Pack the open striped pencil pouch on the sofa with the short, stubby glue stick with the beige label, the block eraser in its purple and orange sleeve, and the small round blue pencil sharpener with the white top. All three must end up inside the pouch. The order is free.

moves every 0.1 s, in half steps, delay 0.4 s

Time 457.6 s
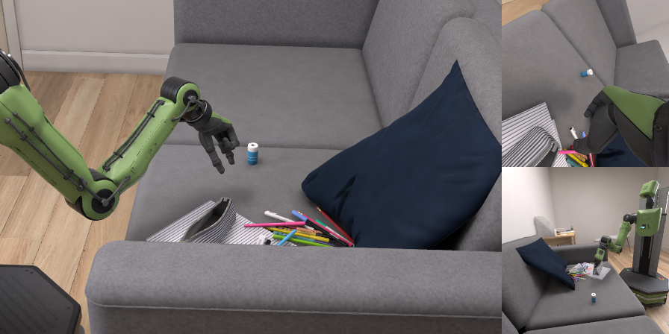C532 R493739637542586471531517593030t515516625i515578626m506544574r490540566e423726584

R521500609510476480500t500498500i500501500
R516500606508478480500
R509498604508478480500
R504496589506482481500
R500496570506486485500
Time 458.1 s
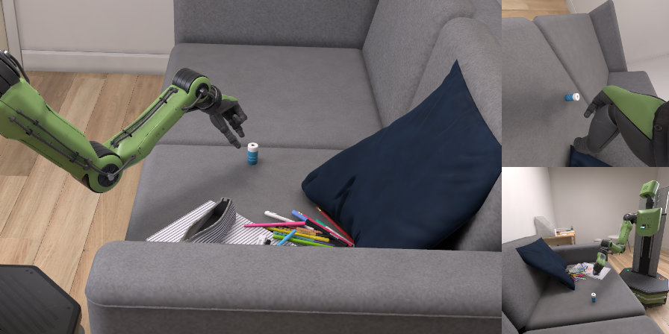C532 R500739665558581489511506599029t515517624i515577625m506544574r490540566e424719600

R497498541503492491500
hold
hold
R498500501
hold
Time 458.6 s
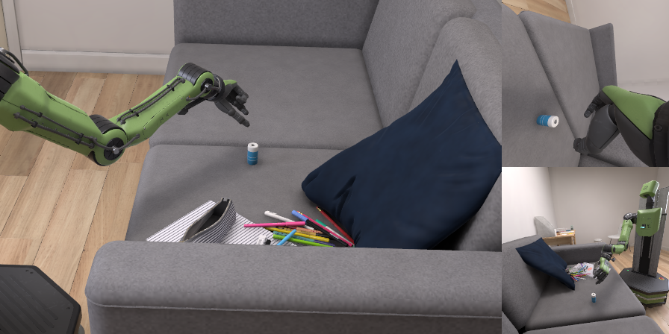C532 R503737688570572503496499600029t515516624i515577625m506544575r490540566e424711610

hold
R500504500
R500518500e500518500
R500534500500500500500e500536500
R500544500e500548500
R500538500e500542500
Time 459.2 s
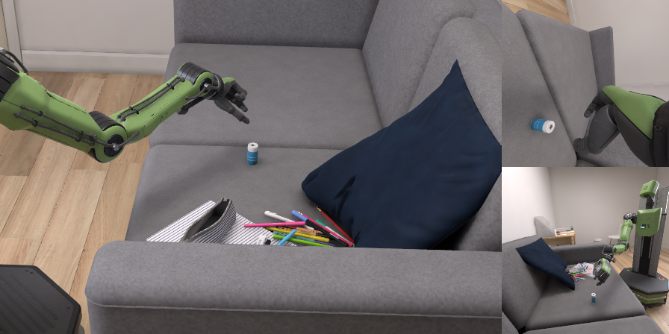C532 R503738689570571504495499600029t515516624i515577625m506544575r490540566e424711610

R500526500e500528500
hold
hold
hold
hold
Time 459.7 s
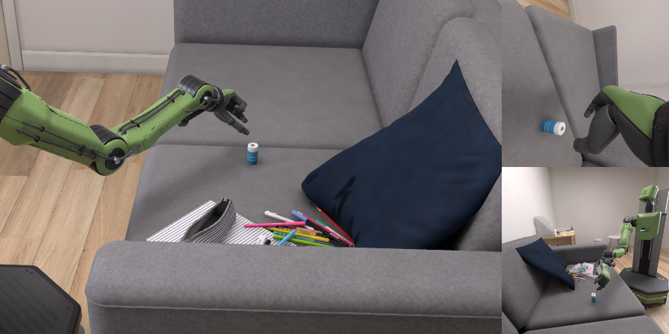C532 R503747689570571504495499600029t515516624i515577625m506544575r490540566e424721610

R511524503500502500500
R523548507
R525558506497502499500
R520552504
R511546501500502500500
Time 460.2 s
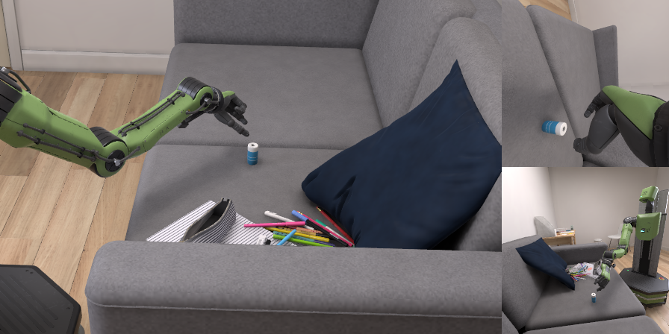C532 R503748689571571504495499600029t515516624i515577625m506544575r490540566e424720610

R506540500
R502532499500500500500
R500522500
R500512500
hold
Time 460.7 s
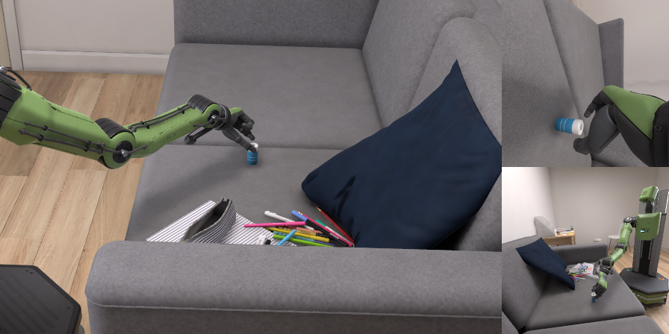C532 R508762690571571502497500600029t515516624i515577625m506544575r490540566e429715611

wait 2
Rt500505500i500495500
hold
Rt500505500i500495500
Rt500504500i500495500
Rt500503500i500495500
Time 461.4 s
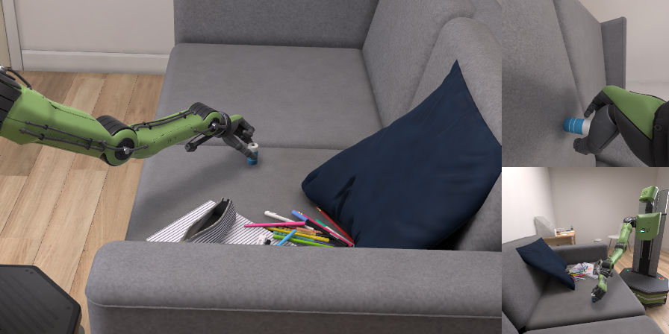C532 R508765690571570502497500600029t515516624i515577625m506544575r490540566e429714612

Rt500503500i500495500
Rt500503500i500495500
Rt500504500i500495500
Rt500504500i500495500
Rt500502500i500497499
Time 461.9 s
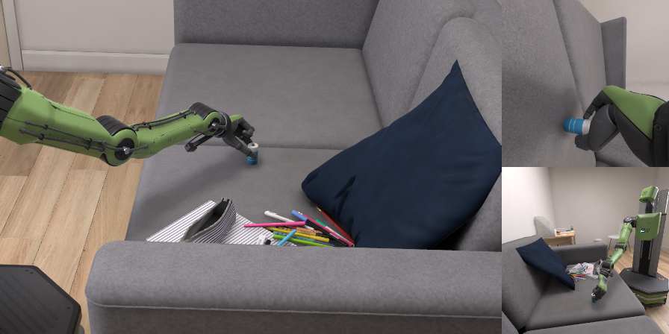C532 R508765690571570502497500600018t515523624i515569625m506544575r490540566e429714612

Rt500507498i501492497m500500498r500500498
Rt501513497i502487496m500500497r500500497
Rt501514496i502487496m500500497r500500497
Rt501515496m500500497r500500497
Ri501487496m500500497r500500497
